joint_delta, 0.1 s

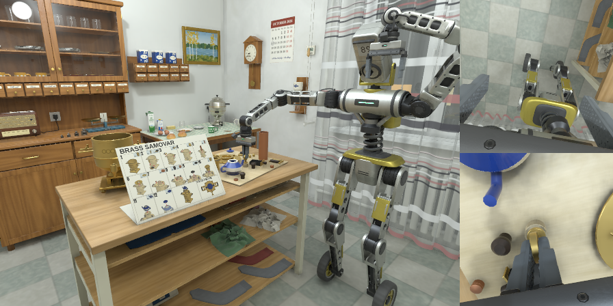R joints 95 66 -122 70 102 -65 -12, 448 -507 75, 0 0 -100, 21 -98 0, 8. L joints 158 33 -112 93 146 -107 57, 307 148 528, 0 0 -100, 0 -100 0, 110. Torso joints 466. Base. Camera 1463 654 524, -59 -76 -27, -79 61 -1

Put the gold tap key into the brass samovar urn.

R513507503509494486504492 L500501500501500500500500 B500500500
